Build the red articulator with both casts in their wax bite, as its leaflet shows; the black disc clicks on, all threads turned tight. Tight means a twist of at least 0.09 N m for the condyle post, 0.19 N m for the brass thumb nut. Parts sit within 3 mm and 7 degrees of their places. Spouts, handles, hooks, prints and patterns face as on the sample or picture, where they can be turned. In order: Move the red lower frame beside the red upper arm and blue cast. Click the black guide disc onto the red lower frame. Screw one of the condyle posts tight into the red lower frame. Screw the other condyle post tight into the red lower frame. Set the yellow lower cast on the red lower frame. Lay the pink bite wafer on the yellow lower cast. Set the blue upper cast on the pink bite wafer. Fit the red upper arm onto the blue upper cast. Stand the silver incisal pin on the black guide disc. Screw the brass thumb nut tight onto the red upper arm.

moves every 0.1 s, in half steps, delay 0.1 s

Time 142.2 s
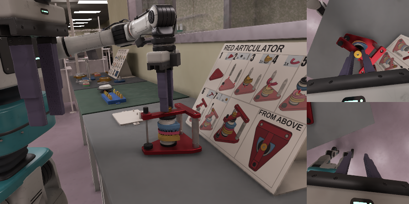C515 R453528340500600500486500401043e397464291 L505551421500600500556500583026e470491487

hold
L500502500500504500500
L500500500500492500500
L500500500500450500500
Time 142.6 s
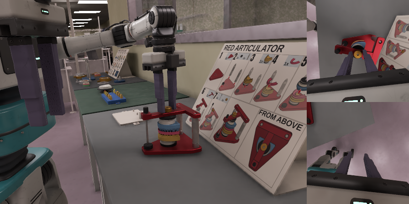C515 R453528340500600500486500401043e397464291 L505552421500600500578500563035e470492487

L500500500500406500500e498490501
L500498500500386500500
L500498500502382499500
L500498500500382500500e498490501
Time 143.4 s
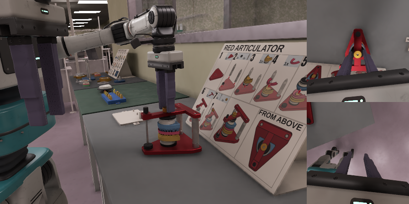C515 R453528340500600500486500401043e397464291 L505551421500600500444500583035e470490487

L500500500500382500500
L500500500500382500500e499490498
L500500500500382500500
L500498500500382500500e497486499
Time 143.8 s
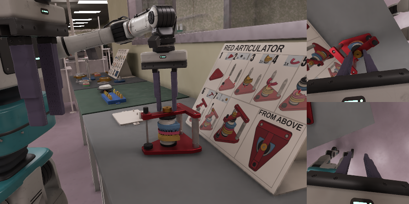C515 R453528340500600500486500401043e397464291 L505551421500600500400500508035e470488487

L500500500500382500500
L500498500500382500500
L500500500500382500500e497488499
L500500500500382500500
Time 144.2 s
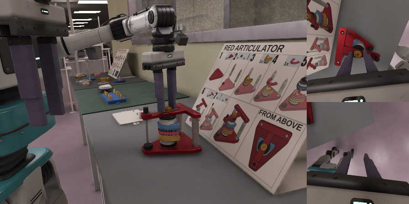C515 R453528340500600500486500401043e397464291 L505551421500600500432500427035e469486487

L500500500500382500500
L500500500500382500500e496486497
L500500500500382500500
L500500500500382500500
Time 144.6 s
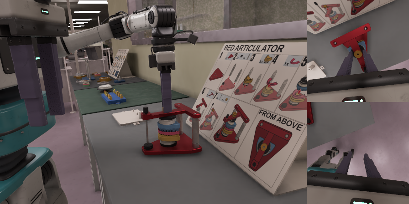C515 R453528340500600500486500401043e397464291 L505551421500600500515500401035e469483486

L500500500499382498500e496484500
L500500500499382498500
L499500498498382501500
L499500498498382501500e496486497
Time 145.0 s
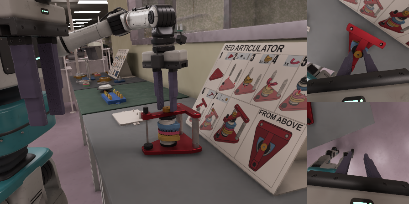C515 R453528340500600500486500401043e397464291 L505551421500600501586500450035e468480486

L500500500500390500483
L498500501500432500500
hold
L501500502
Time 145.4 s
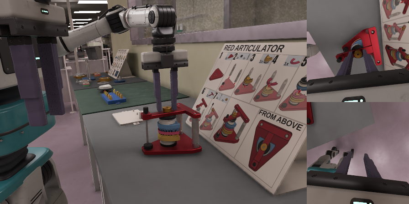C515 R453528340500600500486500401043e397464291 L505551420500600500598500521035e467478485

L501500502500500500500
hold
hold
L500500500
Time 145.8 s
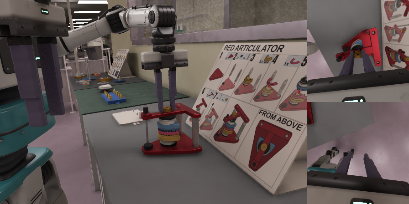C515 R453528340500600500486500401043e397464291 L505551421500600500597500522026e467478485

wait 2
L500502500
L500502500500508500500
L500504500500550500500
L500504500500594500500e502510503
L500504500500614500500
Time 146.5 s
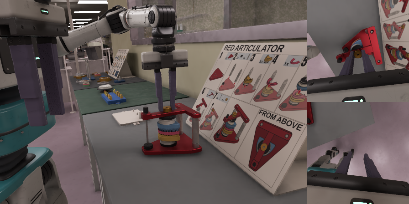C515 R453528340500600500486500401043e397464291 L505551421500600500600500507026e468479485

L500504500500618500500
L500504500500620500500e504514503
L500504500500620500500
L500504500500618500500
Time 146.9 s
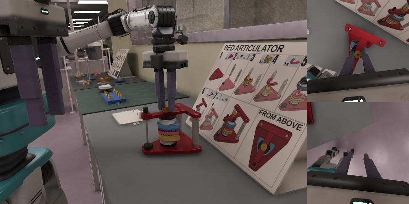C515 R453528340500600500486500401043e397464291 L505551421500600500569500428026e468482486

L500504500500618500500e502510503
L500504500500620500500
L500504500500620500500
L500504500500618500500e503512501
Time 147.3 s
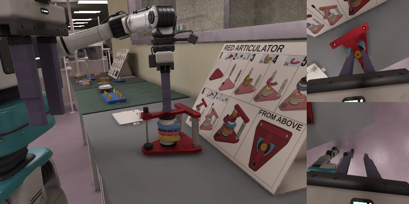C515 R453528340500600500486500401043e397464291 L505551421500600500486500401026e469484486

L500504500500618500500
L500504500500618500500
L500504500500620500500e501506502
L500504500500620500500
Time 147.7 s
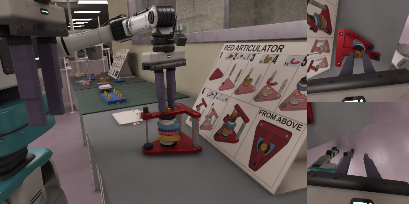C515 R453528340500600500486500401043e397464291 L505551421500600500414500449026e470487487

L500504500500618500500
L501504502500618500500
L501504502500618500500e501506502
L501504502500618500500
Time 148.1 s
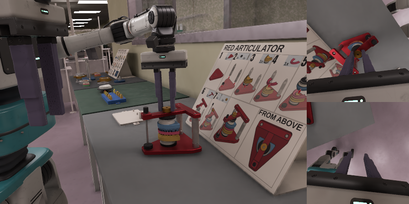C515 R453528340500600500486500401043e397464291 L505551421500600500406500535026e470489487

L500504500500618500500
L500504500500618500500e502508499
L500504500500620500500
L500504500500620500500
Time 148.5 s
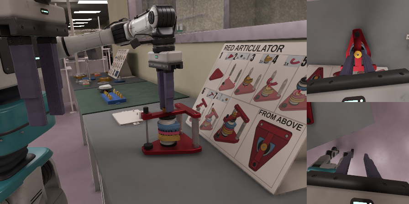C515 R453528340500600500486500401043e397464291 L505551421500600500469500595026e470490487

L500504500500618500500e499504503
L500504500500618500500
L500504500500610500510
L500504500500570500500
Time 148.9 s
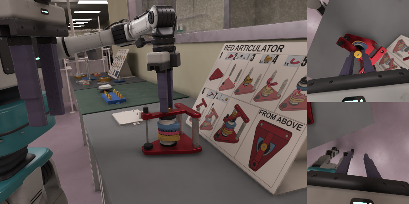C515 R453528340500600500486500401043e397464291 L505551421500600500555500583026e470492487

hold
hold
L502502499500492500500
L500500500500450500500e498490501
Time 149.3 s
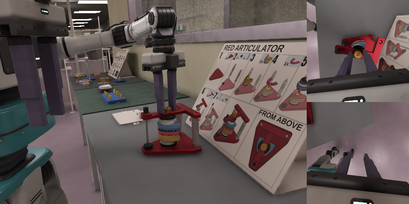C515 R453528340500600500486500401043e397464291 L505552421500600500578500563036e470493487

L500498500500406500500
L500498500500386500500
L500498500500382500500e497492504
L500498500500382500500
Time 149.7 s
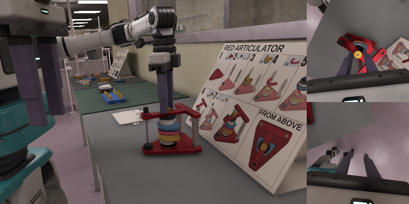C515 R453528340500600500486500401043e397464291 L505552421500600500530500595036e470492487

L500498500500382500500
L500500500502382499500e499492498
L500500500502382499500
L500498500500382500500e499492498
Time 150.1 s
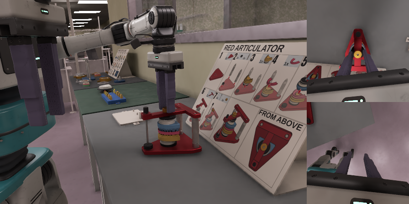C515 R453528340500600500486500401043e397464291 L505552421500600500444500583036e470490487

L500500500500382500500
L500500500500382500500e497488502
L500500500500382500500
L500498500500382500500
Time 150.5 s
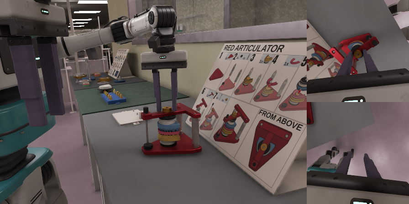C515 R453528340500600500486500401043e397464291 L505552421500600500400500508036e470488487

L500500500500382500500e497488499
L500500500500382500500
L500498500500382500500
L500500500500382500500e497490502
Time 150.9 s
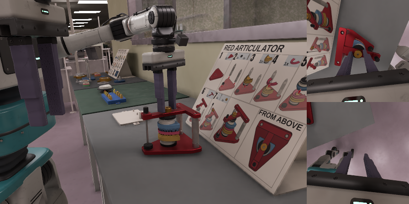C515 R453528340500600500486500401043e397464291 L505551421500600500432500427036e469486486

L500500500500382500500
L500500500500382500500
L500500500499382498500e497486499
L500500500499382498500
